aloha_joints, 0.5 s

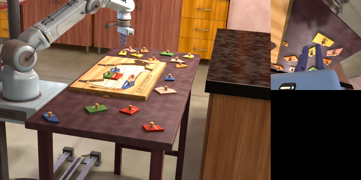R joints -58 56 21 52 -44 91 2, 328 611 76, -3 -4 -100, -72 70 0, 20. Torso joints 466. Base. Camera 849 -1406 575, -20 92 -35, 97 23 5
[-1.010, 0.986, 0.364, 0.910, -0.766, 1.593, 0.032, 0.28, 0.466, 0.000, 0.000, 0.000]

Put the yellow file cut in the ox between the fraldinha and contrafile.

[-1.084, 1.116, 0.336, 0.697, -0.794, 1.635, 0.018, 0.28, 0.466, 0.000, 0.000, 0.000]
